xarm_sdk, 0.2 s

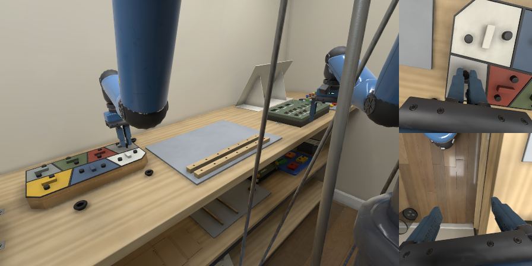R 456 -353 88, 0 0 -100, 74 67 0, 94. L 536 411 66, 0 0 -100, -50 87 0, 12. Base. Camera -189 230 364, 92 -13 -38, -16 -98 -6
right.set_servo_cartesian([456.3, -352.8, 88.4, 179.9, -0.1, 132.1])
right.set_gripper_position(850)
left.set_servo_cartesian([536.0, 411.5, 66.3, 179.9, 0.0, -150.1])
left.set_gripper_position(110)
base.move(0.0, 0.0, 0.0)

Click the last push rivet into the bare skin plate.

right.set_servo_cartesian([456.2, -352.9, 88.4, 179.9, -0.1, 132.2])
left.set_servo_cartesian([535.1, 411.3, 54.0, 180.0, 0.1, -150.1])
left.set_gripper_position(0)
